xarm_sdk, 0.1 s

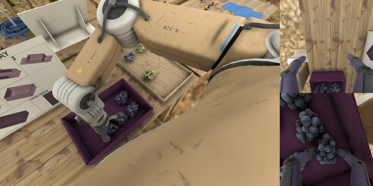R 266 -19 31, -1 1 -100, -88 48 2, 52, tips 0 -34 146, 0 34 146. L 301 323 191, 0 0 -100, 100 2 0, 111, tips 0 64 146, 0 -63 147. Base. Head -40 59. Camera 70 -41 584, 38 -33 -86, -65 -76 0
right.set_servo_cartesian([265.8, -19.0, 30.6, 179.1, -0.1, -118.8])
right.set_gripper_position(349)
right.move_thumb(0.0, -34.3, 145.9)
right.move_index(0.0, 34.2, 146.5)
left.set_servo_cartesian([300.6, 323.0, 190.6, -179.9, 0.0, 91.1])
left.set_gripper_position(745)
left.move_thumb(0.0, 63.9, 146.3)
left.move_index(0.0, -63.2, 146.8)
base.move(0.0, 0.0, 0.0)
head.move(-40.3, 59.5)

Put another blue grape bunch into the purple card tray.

right.set_servo_cartesian([265.9, -19.2, 42.9, 179.1, -0.1, -118.8])
right.set_gripper_position(379)
right.move_thumb(0.0, -37.3, 145.9)
right.move_index(0.0, 37.2, 146.5)
left.set_servo_cartesian([300.5, 323.0, 190.6, -179.9, 0.0, 91.1])
left.set_gripper_position(749)
left.move_thumb(0.0, 63.7, 146.8)
left.move_index(0.0, -63.3, 146.8)
base.move(0.1, -0.1, 0.0)
